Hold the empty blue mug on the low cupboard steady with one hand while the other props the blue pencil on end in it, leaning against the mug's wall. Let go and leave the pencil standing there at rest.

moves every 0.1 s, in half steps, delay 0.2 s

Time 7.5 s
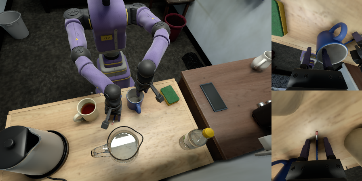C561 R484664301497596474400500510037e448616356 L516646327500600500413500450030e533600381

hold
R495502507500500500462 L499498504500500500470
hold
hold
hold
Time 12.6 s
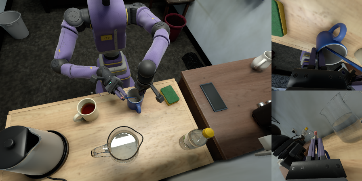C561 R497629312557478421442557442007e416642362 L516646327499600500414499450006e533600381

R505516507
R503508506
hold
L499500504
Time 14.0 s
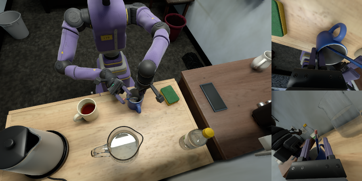C561 R499634314558478421442557442036e417646364 L516646327499600500414499450006e533601381

R479502530
R468502546e466502512
R460490558e457494512
R456474561
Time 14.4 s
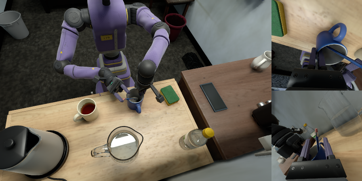C561 R497634317558478421442557442036e414646365 L516646327499600500414499450006e533601381

R462464551
R476460535
R489470520
R497484509
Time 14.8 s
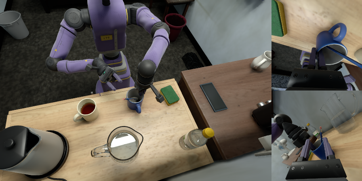C561 R487629330558479421442557442036e404643368 L516646327500600500414500450006e533601381

hold
R498498502
hold
L499500504500500498524
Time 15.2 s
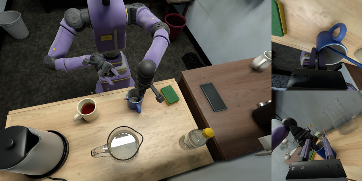C561 R486626331558478421442557442036e403643368 L516646327500600500414499450006e533601381

hold
hold
hold
hold
L501498506
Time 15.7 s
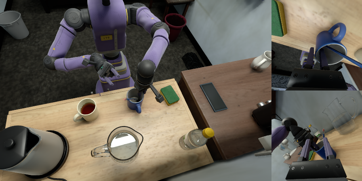C561 R486626331557478421442557442036e403643368 L516646327500600500414500450029e532601381

L501494506
L501484506
L499470506
L497454509
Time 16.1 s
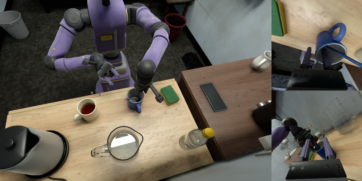C561 R486626331558478421442557442036e403643368 L516645327500600500414500450030e533600381

L497442515
L496436521
L495436529
L493436540
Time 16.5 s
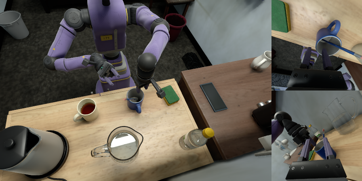C561 R486626331558478421442557442036e403643368 L515636328500600500413500450030e532596382

L491446542
L492462536e504478513
L494478525e499484506
L497492515
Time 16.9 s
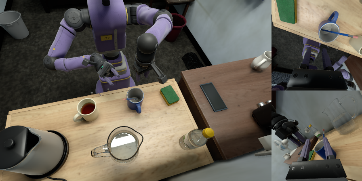C561 R486626331558478421442557442036e403643368 L514623335500600499413500450030e534589386

hold
hold
hold
hold
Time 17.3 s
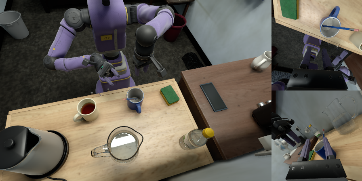C561 R486626331558478421442557442036e403643368 L513620338500600500414500450030e535587388

hold
L503500504
hold
hold
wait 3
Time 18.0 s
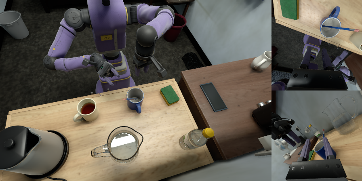C561 R486626331558478421442557442036e403643368 L513620338500600500414500450030e535587388

hold
hold
hold
hold
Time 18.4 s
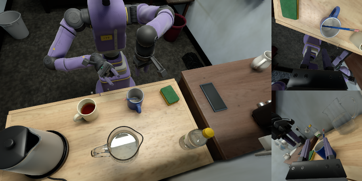C561 R486626331558478421442557442036e403643368 L513620338500600500414500450030e535587388

hold
hold
hold
hold
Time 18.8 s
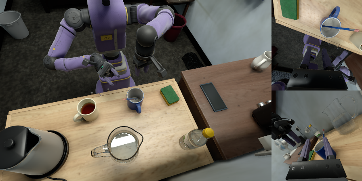C561 R486626331558478421442557442036e403643368 L513620338500600500414500450030e535587388

done
